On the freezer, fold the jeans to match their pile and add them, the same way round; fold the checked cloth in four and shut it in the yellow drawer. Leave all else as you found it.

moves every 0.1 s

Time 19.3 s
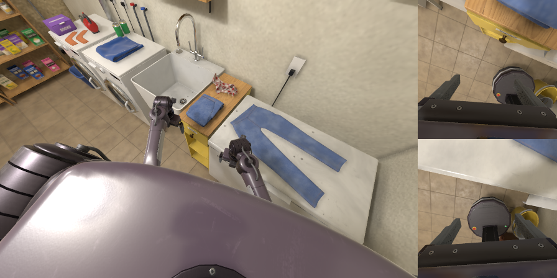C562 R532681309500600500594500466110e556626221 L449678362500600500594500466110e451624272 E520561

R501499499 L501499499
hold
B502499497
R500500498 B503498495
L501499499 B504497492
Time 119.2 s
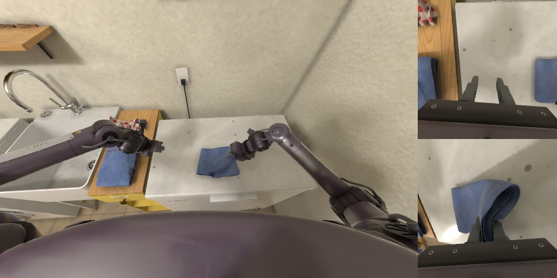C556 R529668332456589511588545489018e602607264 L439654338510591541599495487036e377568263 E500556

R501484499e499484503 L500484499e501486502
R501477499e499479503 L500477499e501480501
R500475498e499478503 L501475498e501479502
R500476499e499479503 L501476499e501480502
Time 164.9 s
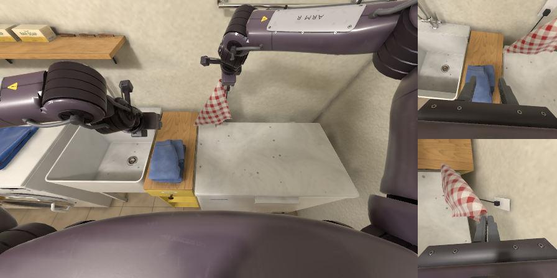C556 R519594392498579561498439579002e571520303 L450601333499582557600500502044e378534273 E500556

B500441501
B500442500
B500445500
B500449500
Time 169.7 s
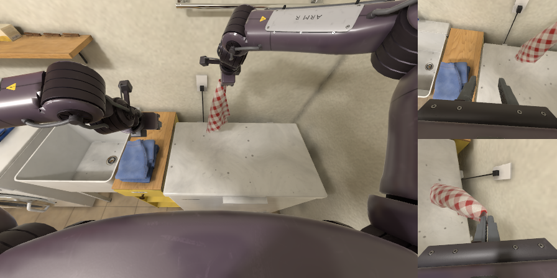C556 R519594392499579561498439579002e575520303 L450602333499582557600500502044e382534272 E500556

hold
hold
hold
hold
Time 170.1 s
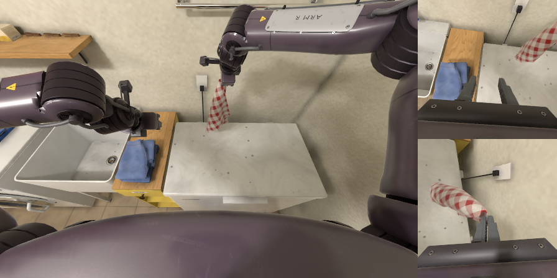C556 R519594392499579561498439579002e575520303 L450602333499582557600500502044e382534272 E500556

hold
hold
hold
hold
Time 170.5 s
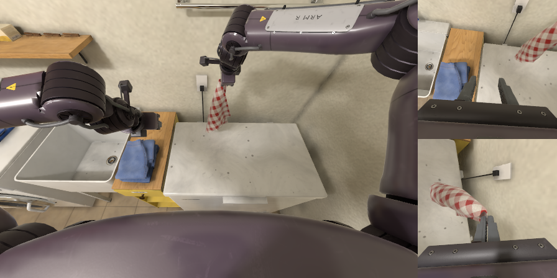C556 R519594392499579561498439579002e575520303 L450602333499582557600500502044e382534272 E500556

hold
hold
hold
hold
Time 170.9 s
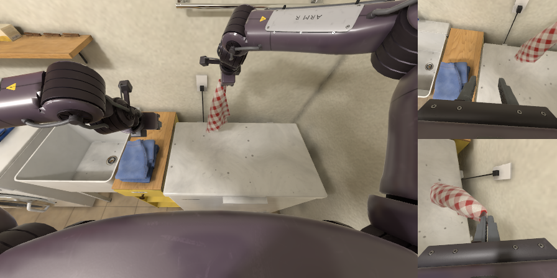C556 R519594392499579561498439579002e575520303 L450602333499582557600500502044e382534272 E500556

hold
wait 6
R501499498500503501500 L501502498501501500516
R502499497499506502500 L502506498503501500500
R502500496498509503500 L503510497504502500500
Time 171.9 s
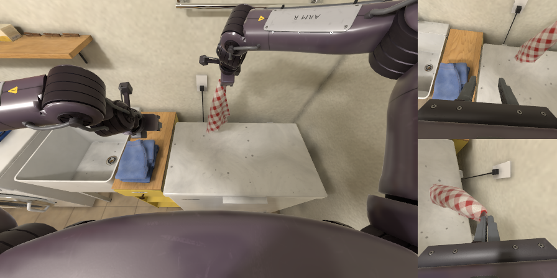C556 R519594392500580561502439580002e574520303 L450603333499581559600500501044e381536272 E500556

R502500496498511504500 L503512497505502500500
R502500497498511504500 L503512497506502499500
R503500496497511504500 L504512497506503499500
R503499496497512504500 L505512498506503500500
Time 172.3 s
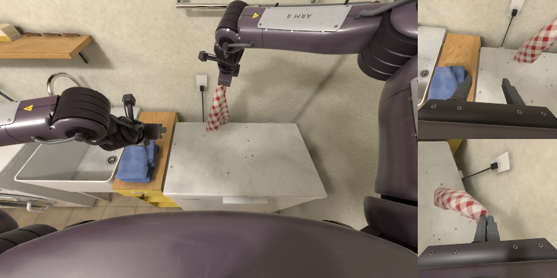C556 R519595391506582557519443580002e571521304 L451609333503576565600499497060e379540270 E500556

R502499496498512504500 L506512497506503500500
R502500496498511504500 L507512497506503499500
R503500496497511504500 L507512497505502500500
R503499496497512504500 L507511498505502500500
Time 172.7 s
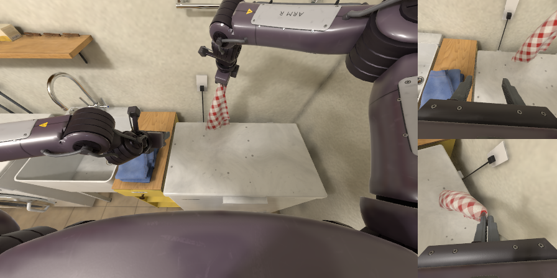C556 R520595390510585552536448577002e568523305 L453615332505570571600499494060e378545268 E500556

R503500496498512504500 L508511498506503499500
R502500496498511503500e487502502 L508511497506503499500
R501499495497511503500e485498500 L508510496506503500500
R502499495497511504500e486497500 L509509497506503499500
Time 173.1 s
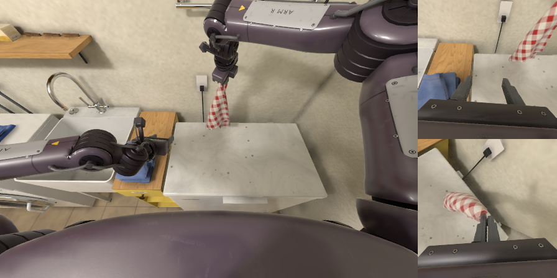C556 R520595388514587546552453571002e563523306 L456620331508564577599500489060e375551262 E500556

R503499496498511504500e488499500 L508509498505503499500e498511492
R503500496498511504500e488501501 L508509498505503500500e501513501
R503500496498511504500e487500500 L509509498506503500500e505516510
R502500496498511504500e487501500 L509509499507503499500e509517517
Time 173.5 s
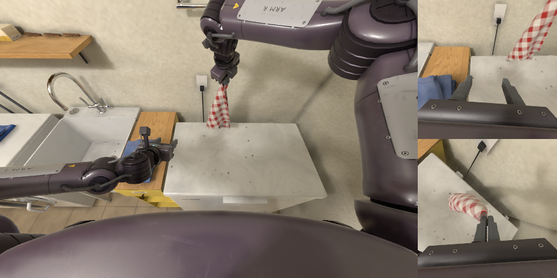C556 R521595388516590541566459563002e560521306 L460625331512558580599500486060e375557262 E500556

R502500496497511504500 L508509498507503499500e510517520
R501500496497511504500 L508509498506502500500e511520519
R502500495498511504500e486501500 L510509497505501499500e513523516
R502500495498511504500e486500499 L511509497505501499500e514525514
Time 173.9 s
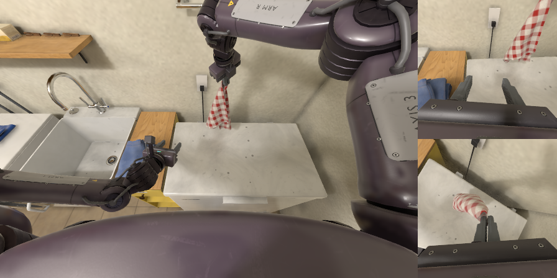C556 R521595386518592534578466552002e556521305 L463630330515552584598500482060e380565269 E500556

R502498495498512504500e487502500 L513508497505501499500e514525512
R502499495497512504500e486503501 L514509497505501499500e514526510
R502500495497511504500e487504501 L515509498505501499500e514526507
R502500495498511504500e488505501 L516509498504501499500e515526503
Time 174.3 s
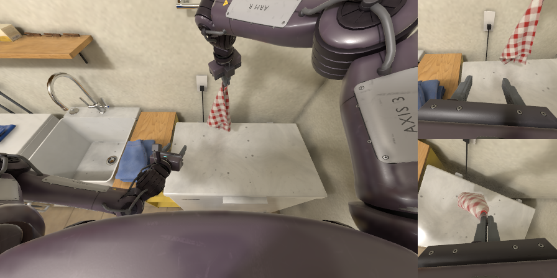C556 R521596385517595527588473538002e552522305 L468634330517545587598500481060e386577274 E500556

R502500495498511504500e487504500 L518509498504501499500e515526501
R502500495497512504500e487505500 L519509499504501499500e514525501
R502499495498512504500 L519509499504501500500e515524500
R502500495498511503500 L520508498504501500500e515524497
